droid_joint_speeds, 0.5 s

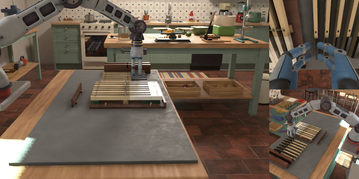R joints -25 54 64 0 62 -64, 931 300 907, -1 -1 -100, 2 100 -1, 16, tips 18 -16 147, 18 16 147, -18 16 146, -18 -16 147. Torso joints 409. Base. Camera 866 -1159 1286, 4 95 -31, 100 -4 1

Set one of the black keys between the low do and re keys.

[-0.01, 0.04, -0.04, 0.00, 0.00, 0.00, 0.87, 0.000, 0.000, 0.000, 0.000, 0.000, 0.000, 0.000, 0.000, 0.000, 0.000, 0.000, 0.000, 0.000, 0.000, 0.000, 0.000]
